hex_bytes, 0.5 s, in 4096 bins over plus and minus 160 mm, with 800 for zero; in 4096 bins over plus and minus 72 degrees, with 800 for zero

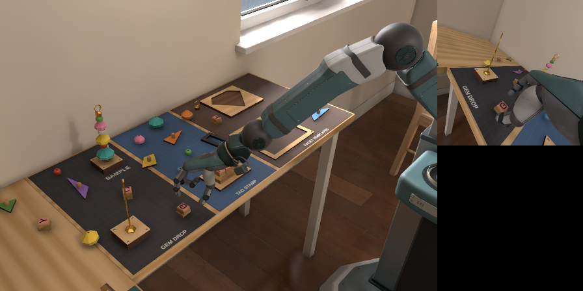R -65 720 813, -26 94 -22, -94 -19 27, 31, tips 15 15 124, 15 78 125, 7 43 74. Base. Camera 784, 1 57 82, 100 -1 0

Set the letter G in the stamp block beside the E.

7F381A809811991A55AD4800800800800800800800800800800800800
